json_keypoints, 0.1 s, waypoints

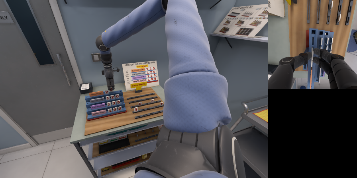R 707 -519 1055, 0 -1 -100, -82 57 -1, 0, tips 0 -12 176, 15 11 178, -15 11 178. Base. Head -51 33. Camera 111 -77 1515, 52 -65 -55, -78 -62 0
{"arm": {"points": [707.0, -518.1, 1175.0, 715.8, -524.5, 1055.1, 699.2, -513.0, 1055.0], "thumb": [0.0, -11.6, 175.5], "index": [15.2, 11.1, 177.6], "middle": [-15.2, 11.1, 177.7]}, "base": [0.0, 0.0, 0.000], "head": [-0.897, 0.582]}

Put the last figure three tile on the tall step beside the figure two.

{"arm": {"points": [706.4, -517.8, 1173.7, 716.2, -524.8, 1053.9, 699.7, -513.5, 1053.6], "thumb": [0.0, -3.0, 172.2], "index": [15.2, 3.4, 174.8], "middle": [-15.2, 3.3, 174.8]}, "head": [-0.892, 0.582]}
